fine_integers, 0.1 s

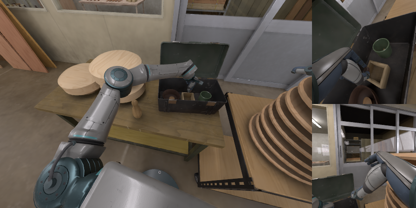R 486 -251 530, 69 52 -51, 72 -40 56, 93, tips 15 -10 122, 21 103 119, 4 105 123, -13 105 119, -28 102 98. L 688 -19 143, -5 1 -100, -92 38 5, 0, tips 15 -34 122, 16 -63 122, 7 -33 70, -7 -29 64, -17 -31 57. Camera 120 26 643, 58 21 -79, 34 -94 0
48613,-25069,52989,21059,16971,15352,9310,1483,-971,12204,2128,10338,11906,394,10507,12291,-1256,10536,11947,-2834,10150,9842,68766,-1923,14270,17251,-25815,-491,0,1496,-3398,12181,1566,-6264,12227,698,-3266,7008,-749,-2909,6386,-1703,-3102,5659

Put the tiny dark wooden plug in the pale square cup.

48656,-25122,52956,21064,16970,15350,9310,1482,-970,12204,2128,10337,11907,393,10506,12291,-1256,10535,11947,-2834,10150,9843,69095,-2371,10975,17164,-25668,-1240,23,1587,-4261,11886,1647,-5408,12040,692,-3218,7068,-770,-2931,6243,-1607,-3022,5776
